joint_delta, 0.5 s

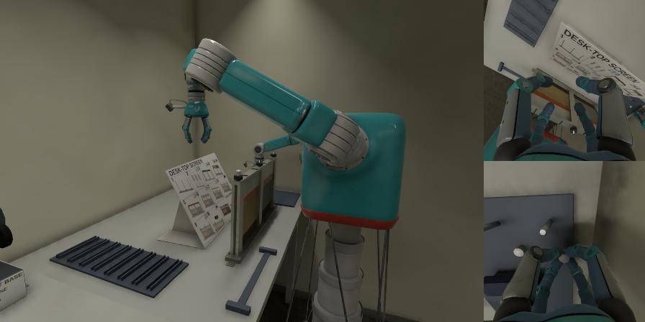R joints 60 64 -74 55 -85 69 -45, 523 -533 38, 1 0 -100, -68 -73 0, 10, tips 0 -12 122, 12 0 121, 0 11 122, -12 0 122. L joints 116 48 -90 81 -61 91 48, 499 151 372, -1 0 -100, 99 -11 -1, 50, tips 0 32 123, 32 0 123, 0 -32 123, -32 0 123. Torso joints 399. Base. Camera -12 900 477, 40 -89 -19, -91 -42 3

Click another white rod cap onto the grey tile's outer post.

R543620510751488553655490t500516490i479500487m500476484r522500486 L500500500500500500500499t500500500i500500500m500500500r500500500 B500500500
